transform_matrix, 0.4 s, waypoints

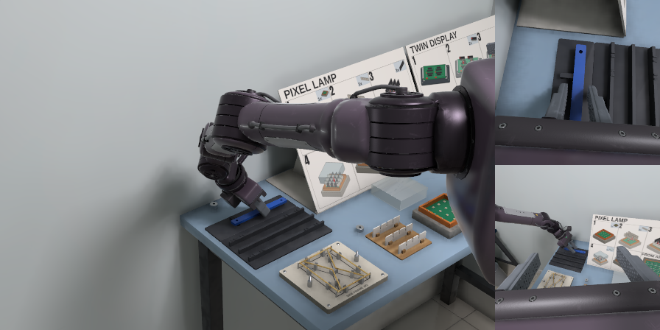R 429 -10 463, 49 79 -37, 85 -53 -2, 110. L 618 387 25, 34 -46 -82, -80 -59 0, 28. Base. Camera -803 468 991, 86 -3 -51, -4 -100 0
right matrix: 0.209 0.847 0.488 0.429 0.305 -0.531 0.791 -0.010 0.929 -0.016 -0.369 0.463; gripper: 0.110
left matrix: 0.484 -0.804 0.344 0.618 -0.660 -0.594 -0.460 0.387 0.575 -0.004 -0.818 0.025; gripper: 0.028
base: 0.000 0.000 0.000

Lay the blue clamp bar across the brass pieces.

right matrix: 0.208 0.847 0.489 0.429 0.304 -0.531 0.791 -0.010 0.930 -0.016 -0.368 0.463
left gripper: 0.000
